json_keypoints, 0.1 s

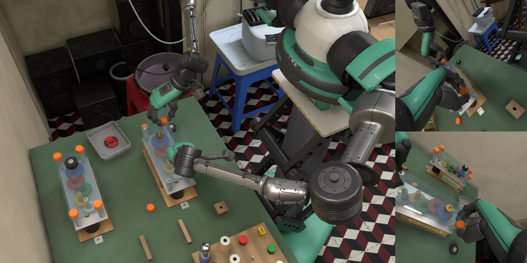R 426 -164 142, 1 1 -100, 99 -12 1, 14, tips 10 32 124, 24 60 124, 7 64 125, -10 43 56, -22 42 51. L 431 38 142, 0 -1 -100, 25 97 -1, 13, tips 23 -34 123, 25 -65 125, 5 -58 124, -10 -43 56, -22 -42 51. Base. Camera 664 626 1085, -26 -58 -77, -91 41 0
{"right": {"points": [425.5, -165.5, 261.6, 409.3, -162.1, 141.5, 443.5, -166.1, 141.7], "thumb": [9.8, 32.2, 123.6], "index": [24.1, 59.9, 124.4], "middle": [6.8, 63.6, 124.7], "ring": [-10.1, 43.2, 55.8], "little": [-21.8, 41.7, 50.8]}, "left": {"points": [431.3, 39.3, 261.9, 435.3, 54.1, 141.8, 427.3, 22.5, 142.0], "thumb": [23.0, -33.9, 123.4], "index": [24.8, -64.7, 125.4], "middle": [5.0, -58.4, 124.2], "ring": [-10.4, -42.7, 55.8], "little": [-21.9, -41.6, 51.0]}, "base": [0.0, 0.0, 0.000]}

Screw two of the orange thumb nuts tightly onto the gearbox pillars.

{"right": {"points": [424.0, -166.3, 262.2, 414.7, -164.4, 142.2, 434.6, -167.1, 142.3], "thumb": [24.8, 48.6, 118.6], "index": [21.9, 54.8, 122.4], "middle": [5.8, 51.9, 119.7], "ring": [-10.3, 43.5, 55.7], "little": [-21.4, 41.7, 50.8]}, "left": {"points": [427.1, 38.0, 262.4, 429.2, 47.9, 142.4, 423.8, 28.1, 142.4], "thumb": [9.0, -48.0, 118.0], "index": [23.3, -54.0, 122.3], "middle": [6.1, -56.3, 123.0], "ring": [-10.6, -42.6, 56.0], "little": [-21.3, -40.8, 51.3]}}
